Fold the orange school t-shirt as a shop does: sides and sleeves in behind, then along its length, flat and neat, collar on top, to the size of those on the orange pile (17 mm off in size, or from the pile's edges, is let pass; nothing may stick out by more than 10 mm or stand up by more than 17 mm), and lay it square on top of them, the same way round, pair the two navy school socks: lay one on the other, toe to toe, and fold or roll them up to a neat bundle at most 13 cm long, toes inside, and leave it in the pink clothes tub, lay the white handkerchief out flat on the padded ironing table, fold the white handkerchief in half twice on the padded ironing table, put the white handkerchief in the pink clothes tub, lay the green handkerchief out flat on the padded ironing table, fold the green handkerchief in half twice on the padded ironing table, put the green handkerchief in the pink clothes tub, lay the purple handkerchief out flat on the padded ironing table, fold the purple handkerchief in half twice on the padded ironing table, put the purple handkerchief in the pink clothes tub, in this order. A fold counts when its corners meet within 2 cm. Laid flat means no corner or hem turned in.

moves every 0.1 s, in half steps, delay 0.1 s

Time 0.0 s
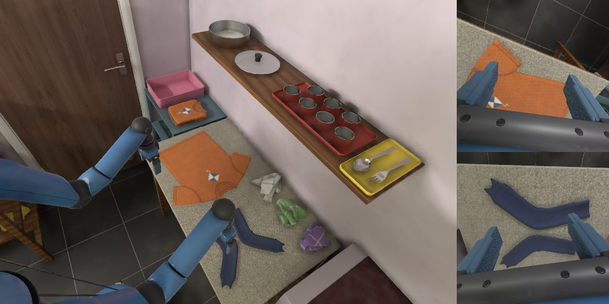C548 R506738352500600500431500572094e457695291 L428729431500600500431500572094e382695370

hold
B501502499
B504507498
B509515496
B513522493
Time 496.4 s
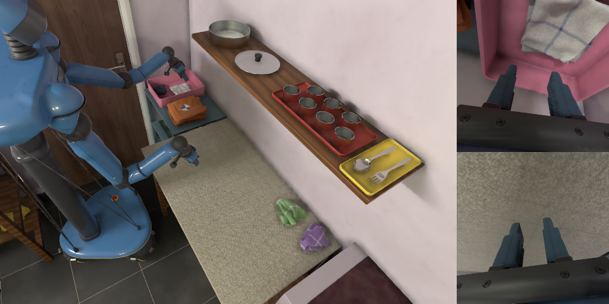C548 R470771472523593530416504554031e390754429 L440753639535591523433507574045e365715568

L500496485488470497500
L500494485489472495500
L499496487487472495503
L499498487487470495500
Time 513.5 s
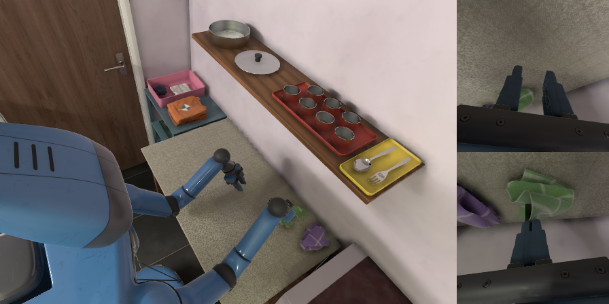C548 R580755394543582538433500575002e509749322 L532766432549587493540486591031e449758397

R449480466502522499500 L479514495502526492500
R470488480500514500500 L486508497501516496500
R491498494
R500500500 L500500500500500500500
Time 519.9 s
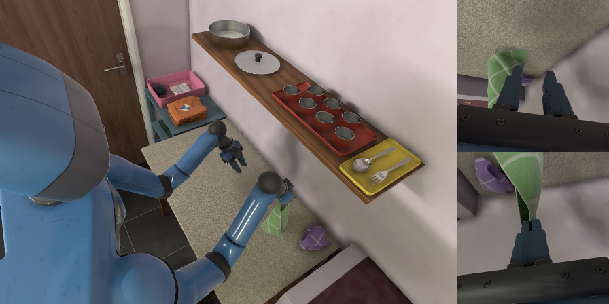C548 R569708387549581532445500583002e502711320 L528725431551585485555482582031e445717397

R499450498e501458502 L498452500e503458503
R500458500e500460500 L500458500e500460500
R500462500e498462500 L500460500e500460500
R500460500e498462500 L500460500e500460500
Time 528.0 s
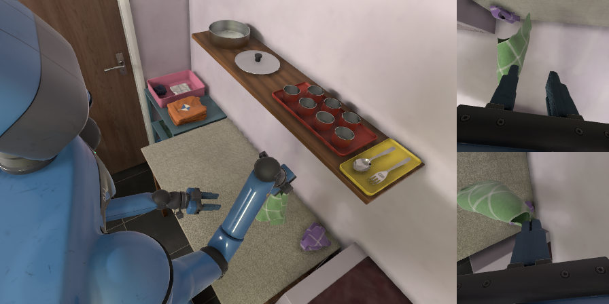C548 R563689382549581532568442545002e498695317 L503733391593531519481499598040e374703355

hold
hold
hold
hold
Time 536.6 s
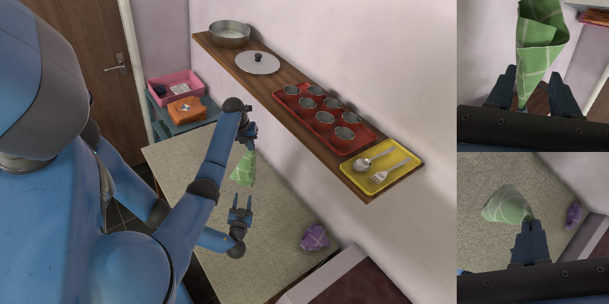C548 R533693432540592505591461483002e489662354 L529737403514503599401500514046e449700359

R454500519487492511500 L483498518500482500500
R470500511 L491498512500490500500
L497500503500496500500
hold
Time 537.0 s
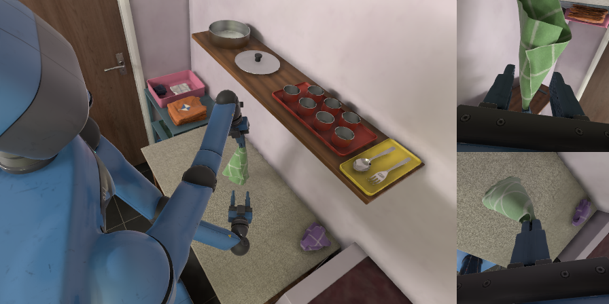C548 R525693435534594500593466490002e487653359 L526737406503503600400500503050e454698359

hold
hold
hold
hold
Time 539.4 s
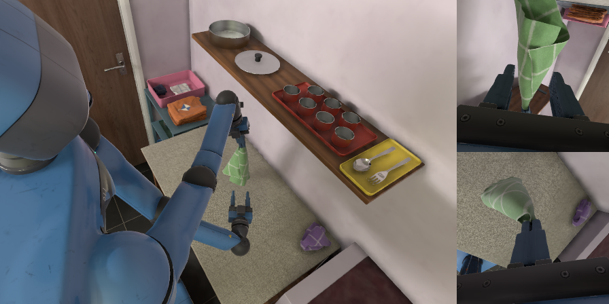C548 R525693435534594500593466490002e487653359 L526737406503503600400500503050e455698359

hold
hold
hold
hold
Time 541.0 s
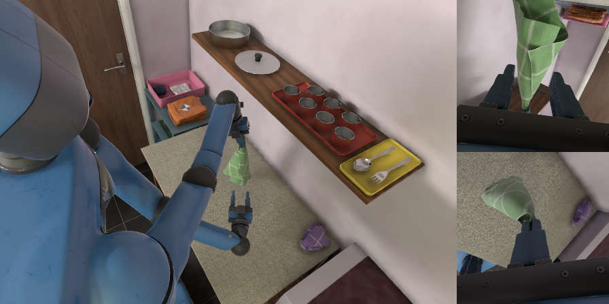C548 R525693435534594500593466490002e487653359 L526737406503503600400500503050e455698359

hold
hold
hold
L500500525
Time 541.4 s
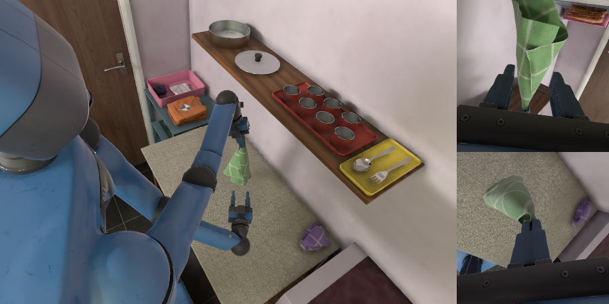C548 R525693435534594500593466490002e487653359 L526737406503503600400500503050e455698359

L500500549
L497500559
L498498557
L498498557
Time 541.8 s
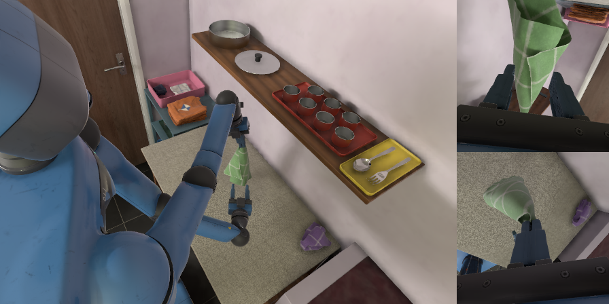C548 R525693435534594500593466490002e487653359 L526737416503503600400500503050e454699363

L498500555
L498500555
L499498551
L498498531
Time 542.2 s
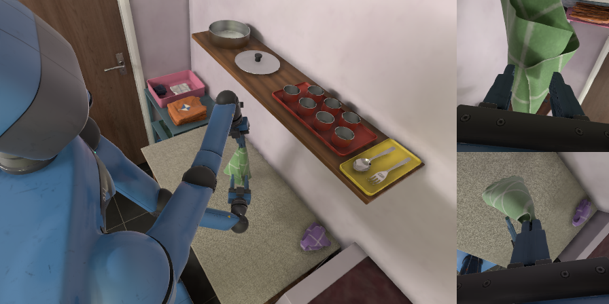C548 R525693435534594500593466490002e487653359 L526737429503503600400500503050e452699368

hold
L500500500
hold
hold
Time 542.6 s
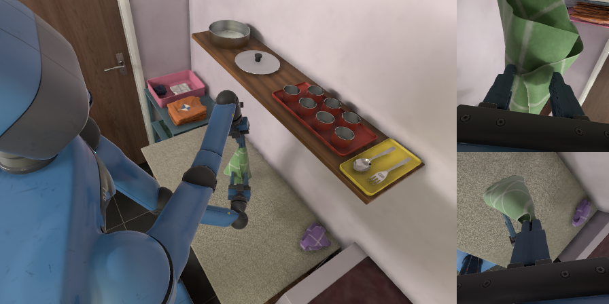C548 R525693435534594500593466490002e487653359 L526737432503503600400500503050e452699369

hold
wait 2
L498500500500500500491
hold
hold
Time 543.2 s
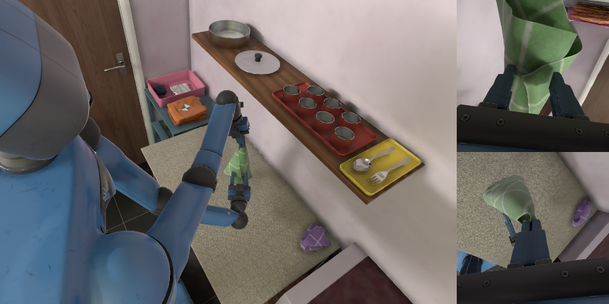C548 R525693435534594500593466490002e487653359 L526737432503503600400500503050e452699369

L500498498
hold
hold
L500500500500500500492
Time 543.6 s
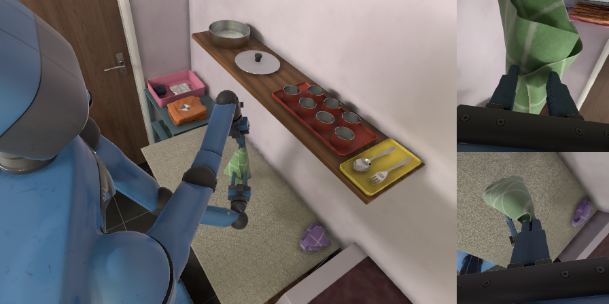C548 R525693435534594500593466490002e487653359 L526736431503503600400500503041e452699369

hold
hold
hold
L500498500500500500490
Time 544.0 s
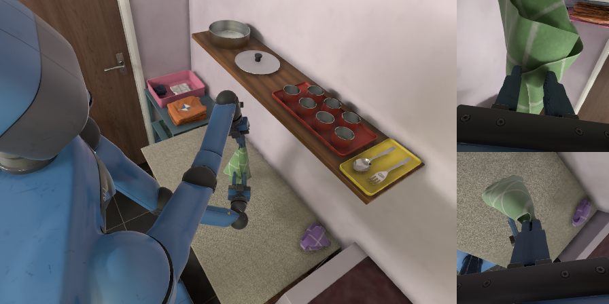C548 R525693435534594500593466490002e487653359 L526737431503503600400500503033e452699369

L500498500500500500490
hold
hold
L498500500500500500493
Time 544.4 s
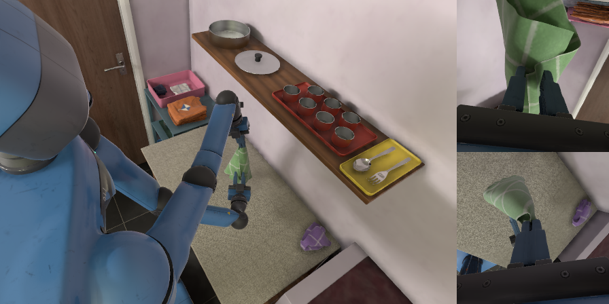C548 R525693435534594500593466490002e487653359 L526736431503503600400500503023e452699369

hold
hold
hold
L500500500500500500493
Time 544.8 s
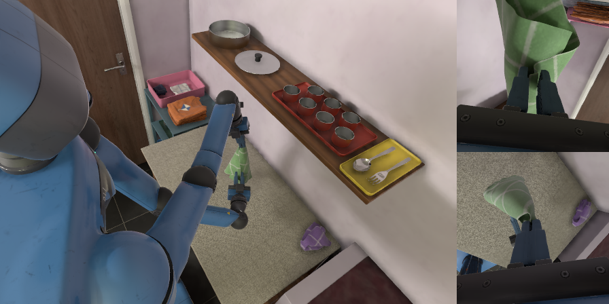C548 R525693435534594500593466490002e487653359 L526737431503503600400500503016e452700369

hold
hold
L500498500500500500494
L500498500500500500494
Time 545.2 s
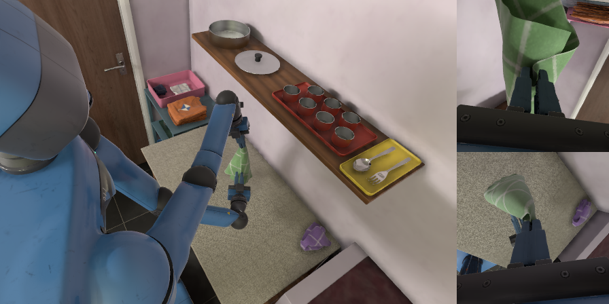C548 R525693435534594500593466490002e487653359 L526737432503503600400500503010e452699369

L500500500500500500495
L500500498500500500495
L500498498500500500495
hold
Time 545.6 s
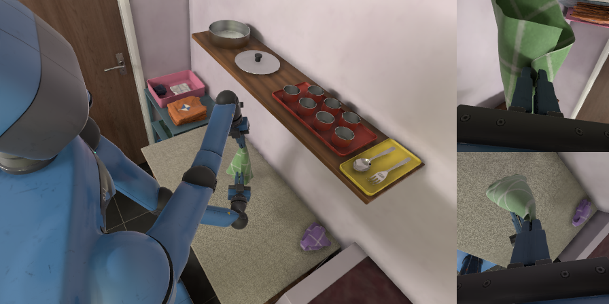C548 R525693435534594500593466490002e487653359 L526737431503503600400500503009e452699369

hold
hold
hold
hold
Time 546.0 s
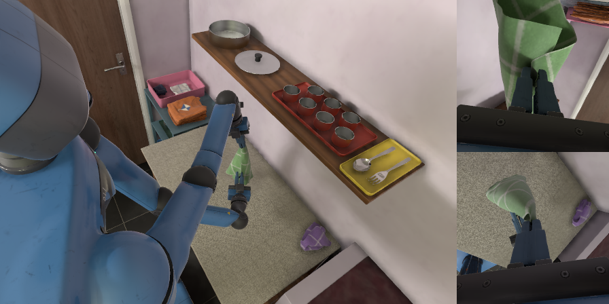C548 R525693435534594500593466490002e487653359 L526736431503503600400500503009e452699369

R507500489500494500500 L494498500498512500500
R514500477500490498500 L487496501498526501500
R516500471499488496500 L484492500500530502500
R513498472499488496500 L484490498500530500500
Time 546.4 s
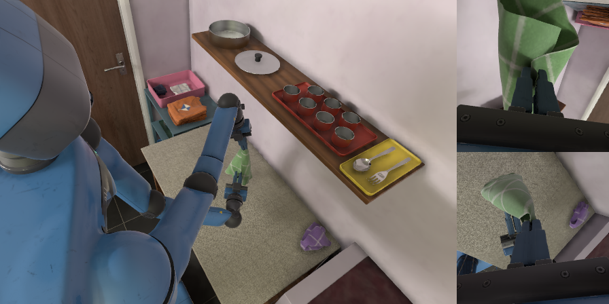C548 R528693431536593502593465496002e487660355 L524736432518505598402499518009e438706369

R515498473499488496500 L484492498500530500500
R519500474499488496500 L486494499500530500500
R519500474501488496500 L488494499500530500500
R517500473500488498500 L486494499498530500500
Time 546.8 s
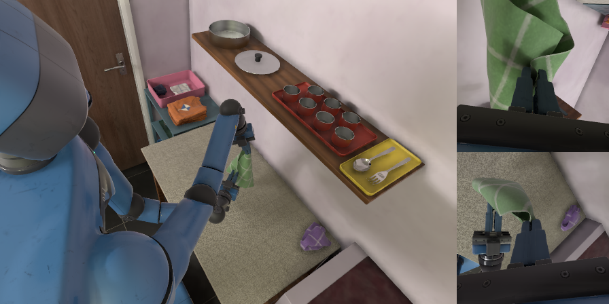C548 R531693426538592505592462503002e488666352 L521734431538506592407500538009e424709369

R517500473499488498500 L484492496498530500500
R517500473499488496500 L484492496500528502500
R515502475501488496500 L492490498503526511500
R514504479501488496500 L498486500507522520500
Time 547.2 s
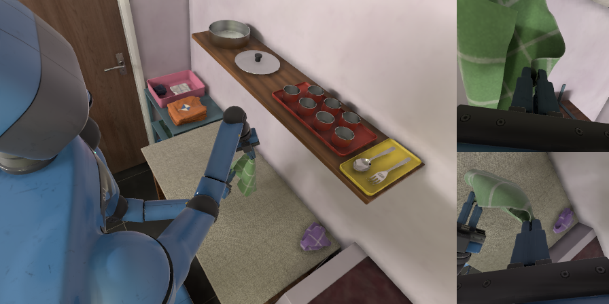C548 R535693420539591509591460512002e489673347 L518733431557508582418498557009e410711367

R516504479500488498500 L502486500509520523500
R516504477500490498500 L504488501506520524500
R514502477501490496500 L501486502506520524500
R514502479501488496500 L500486502509520523500
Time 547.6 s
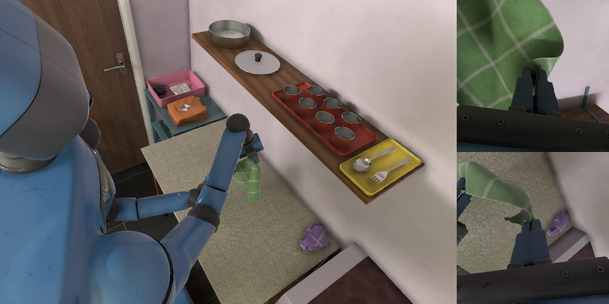C548 R538694415540591514588458520002e490678342 L519730431568515572430481569009e403710366

R514504479499488498500 L500486500509520523500
R514504479500490498500 L502486500508522525500
R514504477501490496500 L502488500508522525500
R514502477501488496500 L500488500508520525500
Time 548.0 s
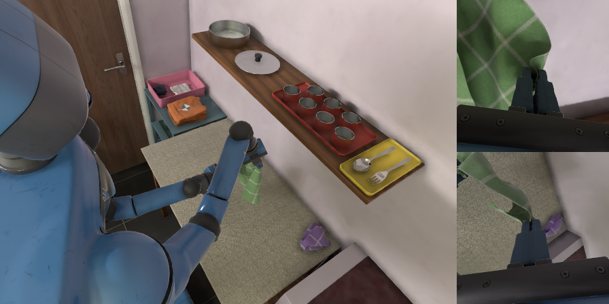C548 R541695411541589518585455527002e491683337 L519727431575523562447465578009e401710364

R514502477500488498500 L500488502508520525500
R514504479500490498500 L502486500508520525500
R511508482500490498500 L506486500510518525500
R510508484502492499500 L509488498510516525500
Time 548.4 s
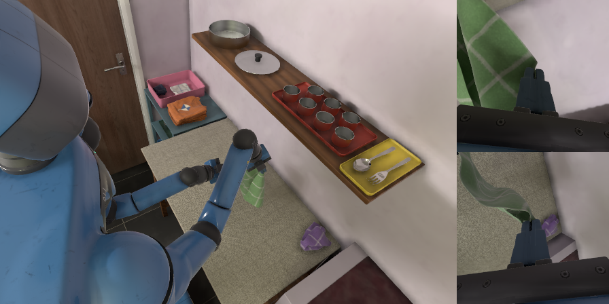C548 R544696406541589522582454534002e492687332 L519724432578534552467452581002e402710364

R510510484502492500500 L509488498510514527500
R510512484502492500500 L508486500510514527500
R510512484502492499500 L510486501510514525500
R510510484504492499500 L510488502510514525500
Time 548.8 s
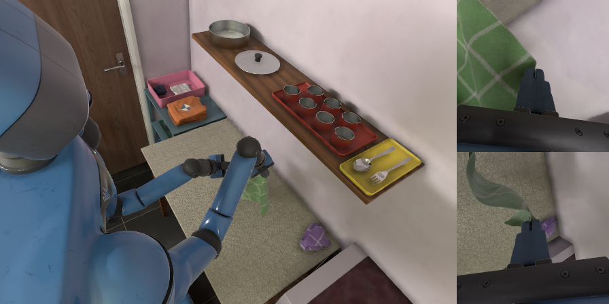C548 R547699402540588526579453539002e493691327 L521721431575548546490440579002e409711367

R510510484504492501500 L508486502510514525500
R510510484502492500500 L506486501510512525500
R510510486502492500500 L508486500510512525500
R510512484502492500500 L508486500510514527500
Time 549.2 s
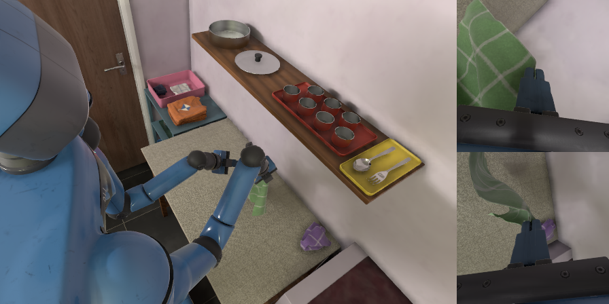C548 R549700399538587530577452542002e493693323 L523718432570557543507435575002e414710370

R510512484502492499500 L508486502510514527500
R508510484502494499500 L508486502510514525500
R508510484502496500500 L509484498508516525500
R510510484503498503500 L509484498506520526500
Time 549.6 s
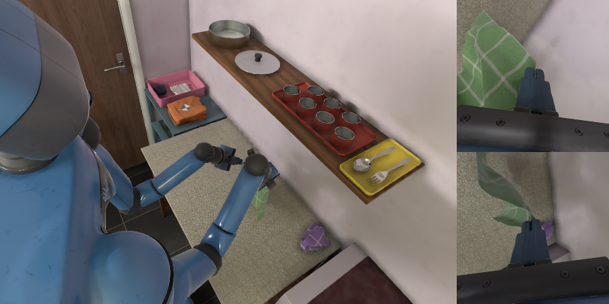C548 R551703395536587534574451545002e494696318 L525715432561568539532433567002e425709375

R510510484503498503500 L509484498503522528500
R511510482503498503500 L507482498503522528500
R510510484505498503500 L507482498504522526500
R511512482 L509482498504522526500
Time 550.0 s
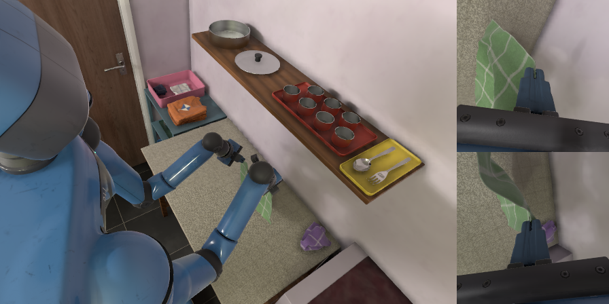C548 R553705392534586537575451545002e494697315 L526711431553578533553439559002e433706380

R511512482504500501500 L507482498503520528500
R510508484504500501500 L504484499502520525500
R506504491 L504490501500512515500
R500502498 L502496500501504504500
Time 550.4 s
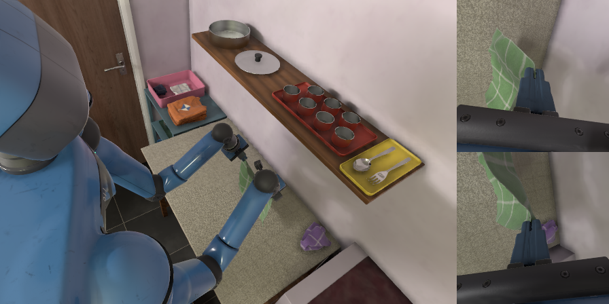C548 R556708388533586540575451544002e494699311 L528708431543586527572450548002e443702385

L498498500
hold
hold
hold
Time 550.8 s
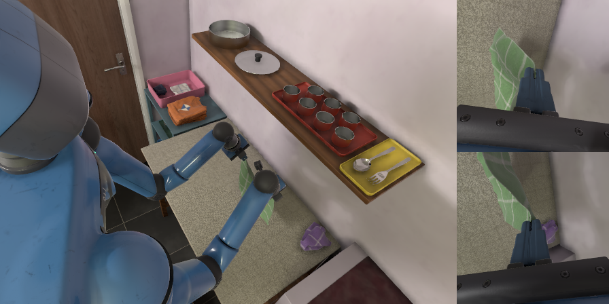C548 R556708388533586539575451544002e494699311 L528708431542587527573450547002e444701385

hold
L502502499
hold
hold
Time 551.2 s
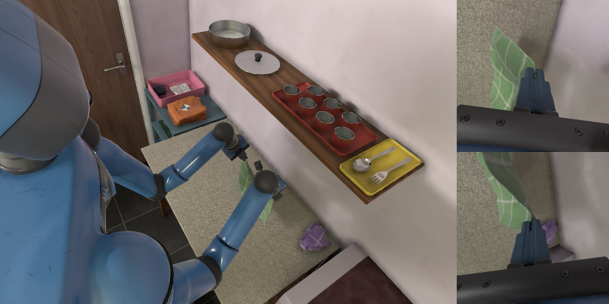C548 R556708388533586539575451544002e494699311 L528708431542587527573450547002e444701385

hold
hold
hold
hold
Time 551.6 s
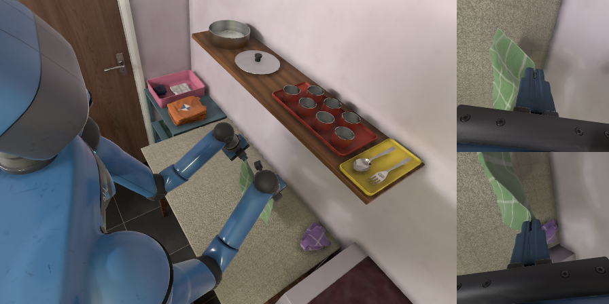C548 R556708388533586539575451544002e494699311 L528708431542587527573450547002e444701385

hold
hold
hold
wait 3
R524510510500500502500 L519510515
